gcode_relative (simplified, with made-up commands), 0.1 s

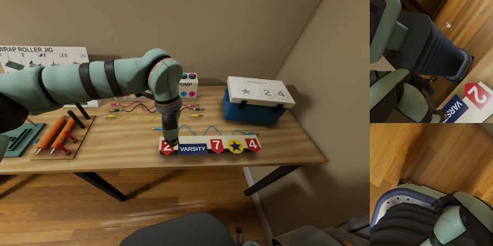R 57 -211 403, 35 82 -45, -28 -37 -89, 81, tips 13 -10 103, 18 89 104, 3 90 105. L 388 -63 1000, 36 -25 -90, 91 -12 40, 22, tips 13 -15 104, 13 -63 105, 5 -37 62. Base. Head -15 42. Camera 146 -22 1349, 62 -19 -76, -25 -97 4

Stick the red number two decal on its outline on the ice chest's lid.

T2 G91 G1 X4.3 Y7.0 Z-2.2 A2.2 B-1.5 C0.1 S22.4
